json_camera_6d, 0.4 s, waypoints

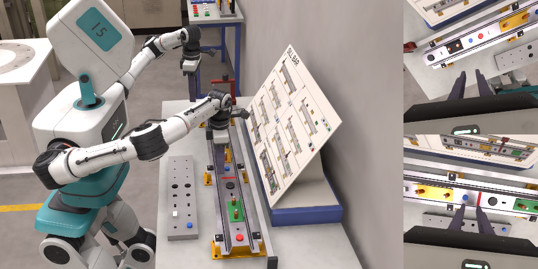R 63 110 1406, 3 84 54, 6 54 -84, 34. L -32 -152 1637, 3 84 54, -18 54 -82, 30. Base. Camera 982, -3 -84 -55
{"right": {"position": [0.063, 0.110, 1.406], "rotation": [0.998, -0.062, 0.033, 0.061, 0.541, -0.839], "gripper": 0.034}, "left": {"position": [-0.032, -0.152, 1.637], "rotation": [0.984, 0.071, -0.166, -0.178, 0.540, -0.823], "gripper": 0.030}, "base": [0.000, 0.000, 0.000]}

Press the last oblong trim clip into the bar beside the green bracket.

{"right": {"position": [-0.055, 0.204, 1.339], "rotation": [0.998, -0.056, 0.036, 0.061, 0.540, -0.840], "gripper": 0.034}, "left": {"position": [-0.032, -0.152, 1.637], "rotation": [0.984, 0.070, -0.166, -0.178, 0.541, -0.822], "gripper": 0.030}, "base": [0.000, 0.000, 0.000]}
